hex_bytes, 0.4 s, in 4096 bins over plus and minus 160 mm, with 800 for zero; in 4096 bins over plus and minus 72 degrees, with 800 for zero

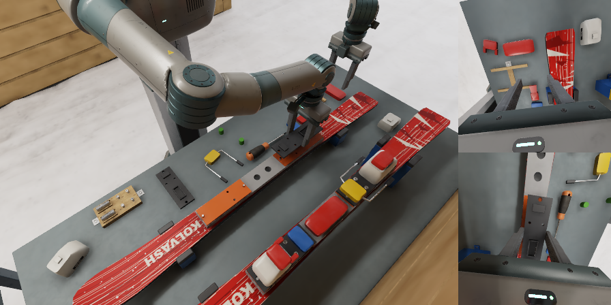R 201 673 539, -1 100 0, -62 -1 78, 57. L 385 655 795, 0 100 0, 62 0 -79, 68. Base. Camera 801, -3 81 58, 100 4 0

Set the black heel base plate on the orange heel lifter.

8077C5874800800800A1B800800800800800800786800800800
